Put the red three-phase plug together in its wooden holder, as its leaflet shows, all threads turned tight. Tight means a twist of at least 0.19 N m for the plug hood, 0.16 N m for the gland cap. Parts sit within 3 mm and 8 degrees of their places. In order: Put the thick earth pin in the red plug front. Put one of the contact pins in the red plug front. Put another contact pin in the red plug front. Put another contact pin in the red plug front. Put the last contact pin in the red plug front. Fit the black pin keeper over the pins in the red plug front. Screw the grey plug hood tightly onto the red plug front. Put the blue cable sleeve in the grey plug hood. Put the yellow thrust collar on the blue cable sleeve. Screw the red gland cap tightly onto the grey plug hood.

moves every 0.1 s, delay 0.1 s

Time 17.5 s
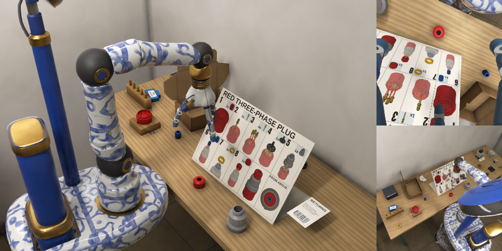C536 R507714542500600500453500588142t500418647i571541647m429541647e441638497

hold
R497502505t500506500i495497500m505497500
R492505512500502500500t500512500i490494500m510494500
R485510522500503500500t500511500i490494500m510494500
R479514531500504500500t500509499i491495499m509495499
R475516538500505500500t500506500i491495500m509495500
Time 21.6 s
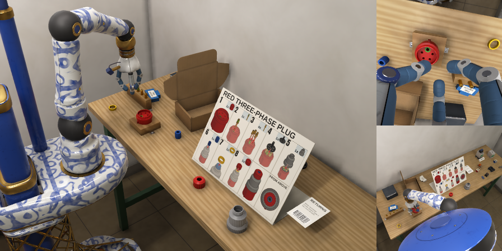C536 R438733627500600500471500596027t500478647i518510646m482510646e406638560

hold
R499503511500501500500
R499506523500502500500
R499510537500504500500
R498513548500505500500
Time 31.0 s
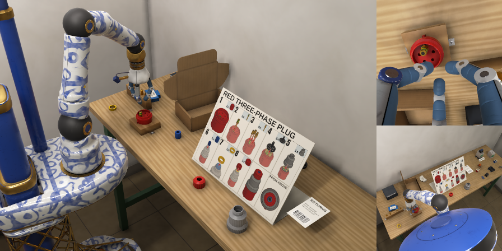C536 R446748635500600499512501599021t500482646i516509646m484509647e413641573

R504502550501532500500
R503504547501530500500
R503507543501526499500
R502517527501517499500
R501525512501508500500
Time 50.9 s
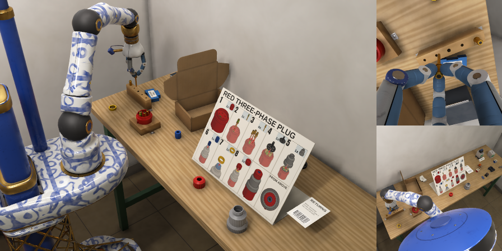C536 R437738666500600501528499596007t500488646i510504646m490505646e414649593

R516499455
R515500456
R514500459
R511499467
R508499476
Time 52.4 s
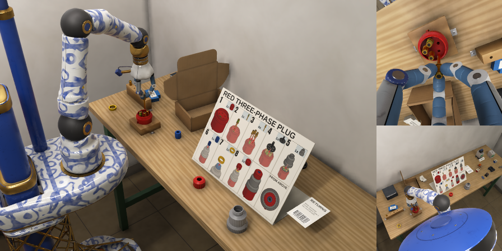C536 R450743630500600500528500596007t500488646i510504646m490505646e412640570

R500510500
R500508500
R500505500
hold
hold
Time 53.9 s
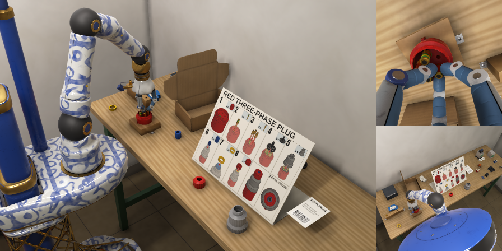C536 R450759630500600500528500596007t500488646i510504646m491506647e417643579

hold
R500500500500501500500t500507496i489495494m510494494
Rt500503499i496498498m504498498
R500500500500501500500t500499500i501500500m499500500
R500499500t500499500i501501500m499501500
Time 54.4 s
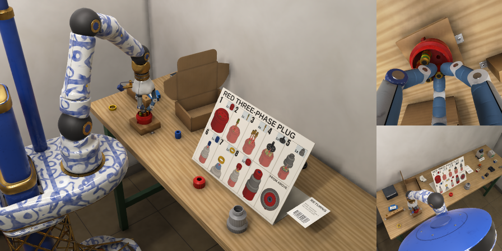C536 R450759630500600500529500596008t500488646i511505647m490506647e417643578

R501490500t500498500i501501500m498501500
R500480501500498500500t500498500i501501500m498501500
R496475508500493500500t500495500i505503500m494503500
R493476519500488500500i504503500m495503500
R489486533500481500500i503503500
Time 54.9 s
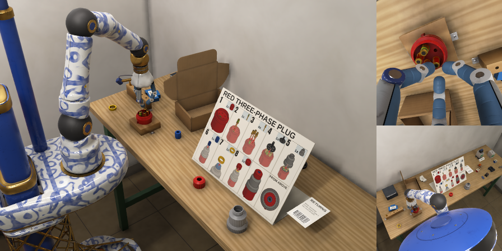C536 R448750633500600500522500597017t500483647i514507647m486508647e415642575

R484496544500474500500
R481502549499470500500e503513531
R481502549500470500500e502515532
R481501549501470500500
R482501549501470500500i500501500
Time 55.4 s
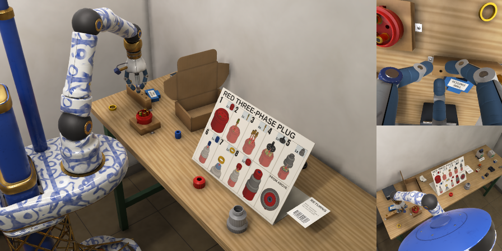C536 R439748657500600499471501596022t500481647i516509647m483510647e415647588

R482502550500470500500
R482502549500470500500
R482503547501472500500
R484506542501475500500
R490516528501483500500
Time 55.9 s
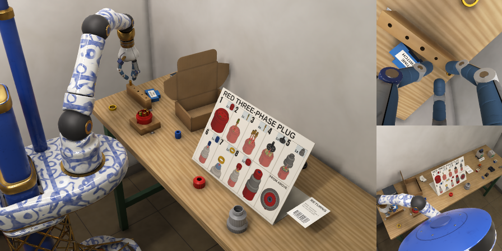C536 R428750683500600499425501566022t500481647i516510647m483510647e418660606

R496526513501492500500
R499524503
R500517500
R500509499
hold
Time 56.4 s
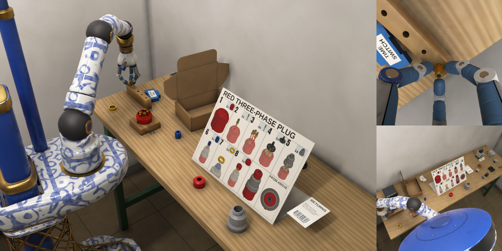C536 R426760689501600499417501556022t500481647i516510647m483510647e419668614

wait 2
Rt500503500i497498500m503498500
Rt500505500i495497500m505497500
Rt500505500
Rt500505500i495497500m505497500
Rt500505500i495497500m505497500
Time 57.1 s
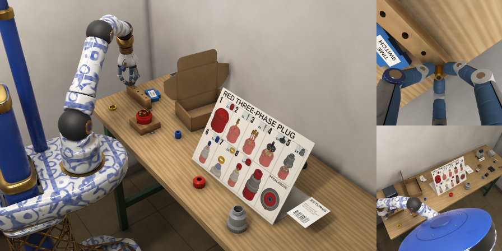C536 R426761689501600500418501557014t500485647i512508647m487508647e419668614

Rt500505500i495497500m505497500
Rt500502499i497498498m503498498
Rt500506496i492495494m509495494
Rt500510494i487492491m513492491
Ri488493492
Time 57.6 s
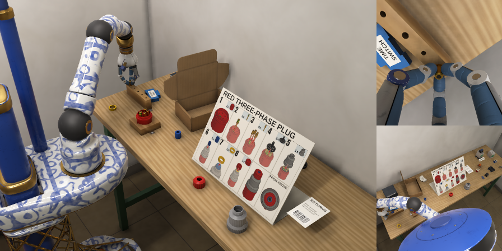C536 R426761689501600500418501557008t500488647i510506647m489506647e419668614

R500497500t500507496i491495494m510494494
R500488500i491495495
R500476500
R500465500
R501458498
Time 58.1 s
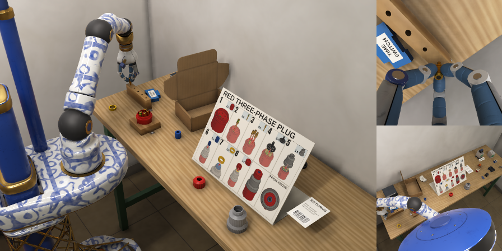C536 R426755689501600500418501557007t500488646i509505646m490506647e418666612

R505462485
R509471471t500509496i489494494m511493493
R512484458t500510495i487493492m513492492
R514495452t500511495
R514499449
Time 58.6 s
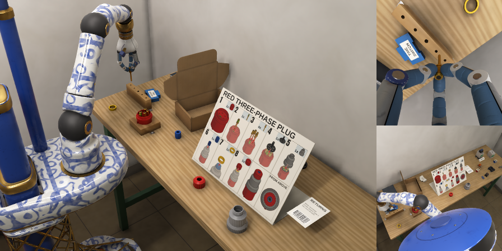C536 R430738677501600500418501557007t500488646i509505646m490506646e418655600

R515500449
R515499449
R515499450499500501500
R514500451
R513500454
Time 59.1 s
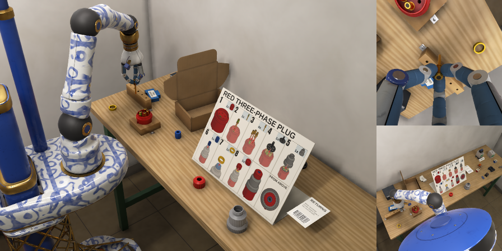C536 R438738650500600501418500557007t500489646i509505646m490506646e416643579

R510499464
R507499476
R504500488t500509496i489494494m511492493
Rt500508496i491494495m510493494
Rt500507496i491495495
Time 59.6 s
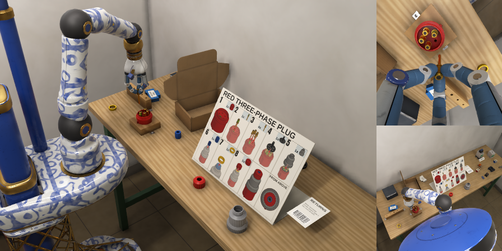C536 R444738633500600500417500556007t500488646i509506646m490506646e412640567

hold
R500500499
R503501491
R506503485
R505511488
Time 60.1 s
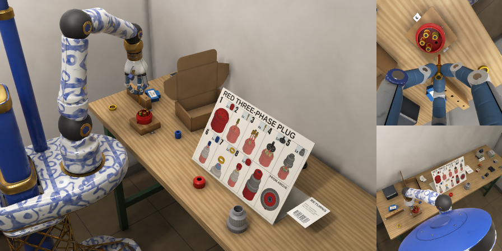C536 R444739631500600499417500556007t500488646i509505646m490506646e412639567

R502519494
R501518498
R500513499
R500511500t500509496i490494495
R500509500
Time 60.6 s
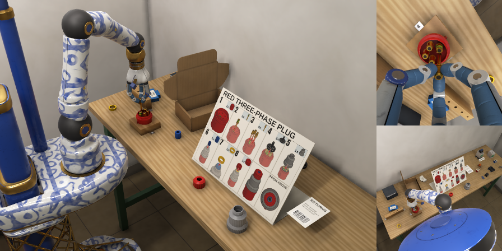C536 R446746628500600500417500556007t500488646i509505646m490506646e414640568

R500504500
Rt500508496i491495495m509494494
hold
hold
R500507500
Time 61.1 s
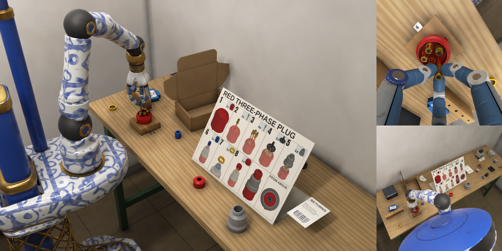C536 R446749628500600500417500556007t500488646i509505647m489506646e415640569

R500515500
R500519500
R500519499
R500515499
R500511500e500502507
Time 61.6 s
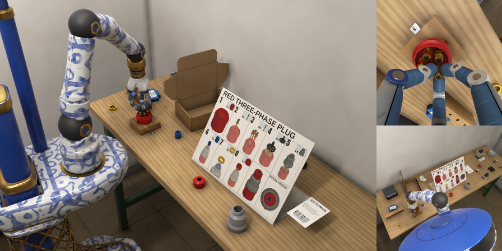C536 R446757628500600499418500557007t500488646i509505646m489506646e418642573

Re499501505
hold
hold
hold
Rt500504498i496497498m505497498
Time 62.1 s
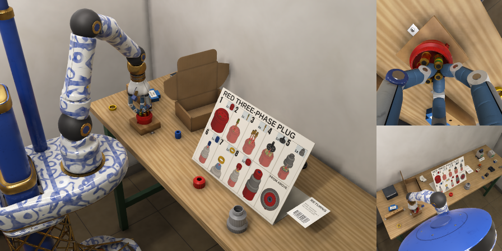C536 R446759628500600500417500557007t500488646i509505646m489506646e418642575

Rt500501500i499500500m501500500
R500501500500501500500t500499500i501500500m499500500
R500499500t500498500i502501500m498501500
R500491500t500498500
R501479499t500497500i503502500m497502500
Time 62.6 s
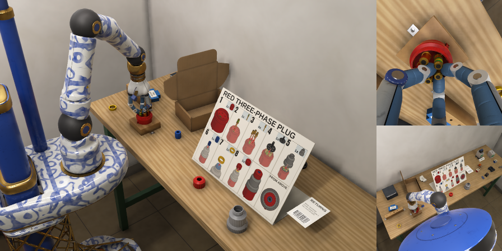C536 R446759628500600500418500557010t500486647i510506646m488506646e418642575

R505465497500501500500t500493500i507504500m494504500
R510456495500505500500i507504500
R521456489500511500500
R532460483500517500500
R540464481500521500500
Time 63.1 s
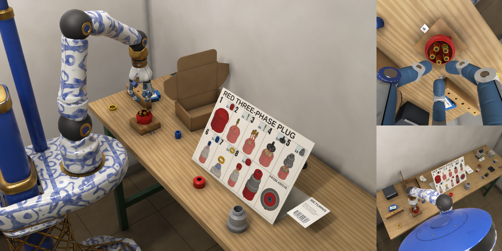C536 R451740626500600500423500564025t500479647i517510646m482510646e412639565

R544466484500523500500
R547468491499523500500
R550470498499523500500
R551472504500524500500
R551473508500523499500
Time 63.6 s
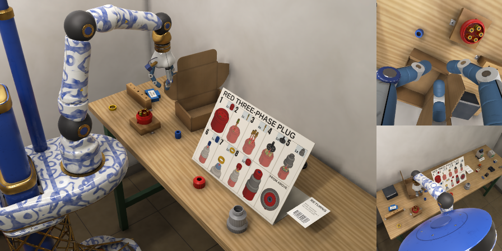C536 R475721620500600500456500590027t500479647i518510646m481510646e418640566

R551473509499523499500
R550474509500522499500
R545478508500520499500
R538481507500517499500
R528486506500512499500
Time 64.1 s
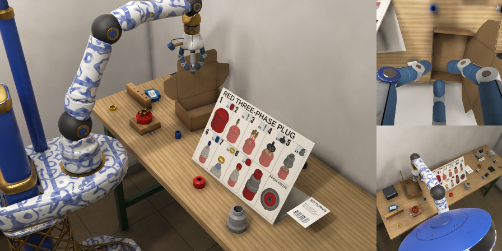C536 R501706625500600500496500600027t500479647i518510646m481510646e435649578

R518491504500508500500
R509496502
hold
hold
hold
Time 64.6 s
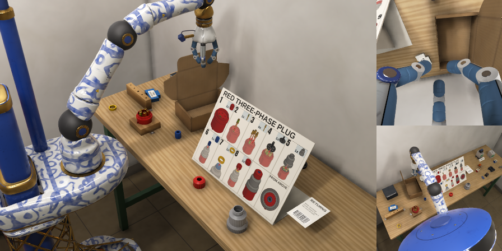C536 R510702627500600500509500600027t500479647i518510646m481510646e444656583

hold
B502495500
B504487500
B507477500
B510468500
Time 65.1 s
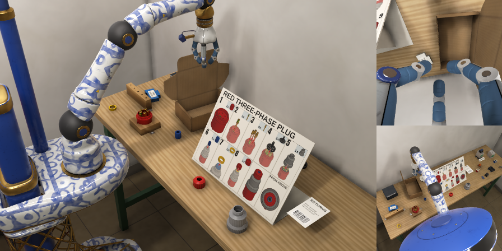C536 R511702625500600499509501600027t500479647i518510646m481510646e446656581

B513460500
B516453500
B518447500
B519443500
B520439500
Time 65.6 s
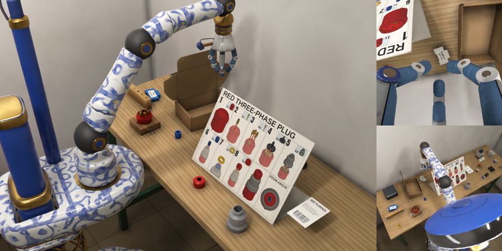C536 R529702608500600500509500600027t500479647i518510646m481510646e463656564

B520437500
B520436500
B520437500
B520439500
B519443500
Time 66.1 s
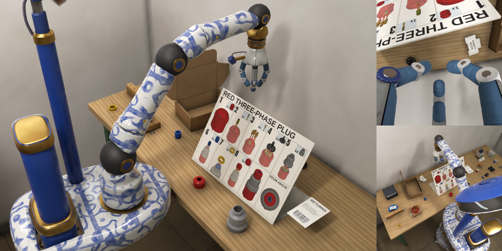C536 R555702582500600500509500600027t500479647i518510646m481510646e489656538

B517449500
R499499501 B515454500
B513461500
B510470500
B507479500
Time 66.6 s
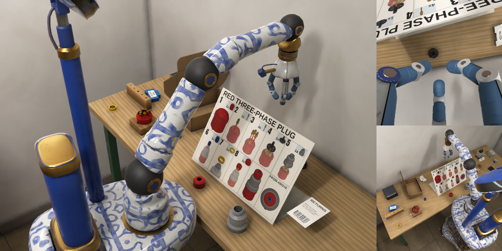C536 R576702562500600500509500600027t500479647i518510646m481510646e510656518

R499500501500501499500 B504488500
hold
R499499501500500500500
hold
hold
